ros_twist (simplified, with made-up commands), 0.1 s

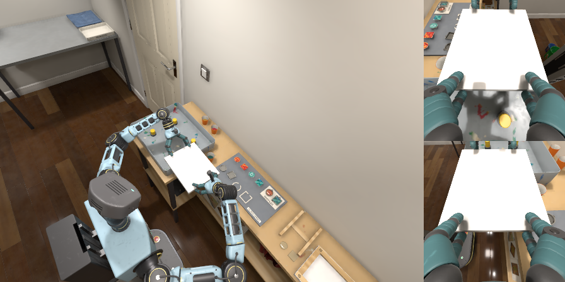R 470 25 137, 0 71 -71, 100 0 0, 100, tips 19 -58 131, 19 58 131, -19 58 131, -19 -59 131. L 470 277 138, -1 -71 -70, -100 0 0, 100, tips 19 58 131, 19 -58 131, -19 -57 131, -19 57 131. Base. Camera 128 -364 1174, 41 45 -79, 80 -60 8

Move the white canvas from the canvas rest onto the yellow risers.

right_twist: {linear: {x: 0.000, y: 0.004, z: 0.000}, angular: {x: 0.00, y: 0.00, z: 0.00}}
right_gripper: {position: 0.100}
right_thumb: {thumb_x: 0.000, thumb_y: 0.000, thumb_z: 0.000}
right_index: {index_x: 0.000, index_y: 0.000, index_z: 0.000}
right_middle: {middle_x: 0.000, middle_y: 0.000, middle_z: 0.000}
right_ring: {ring_x: 0.000, ring_y: 0.000, ring_z: 0.000}
left_twist: {linear: {x: 0.000, y: 0.004, z: -0.001}, angular: {x: 0.00, y: 0.00, z: 0.00}}
left_gripper: {position: 0.100}
left_thumb: {thumb_x: 0.000, thumb_y: 0.000, thumb_z: 0.000}
left_index: {index_x: 0.000, index_y: 0.000, index_z: 0.000}
left_middle: {middle_x: 0.000, middle_y: 0.000, middle_z: 0.000}
left_ring: {ring_x: 0.000, ring_y: 0.000, ring_z: 0.000}
cmd_vel: {linear: {x: 0.001, y: 0.042}, angular: {z: 0.01}}
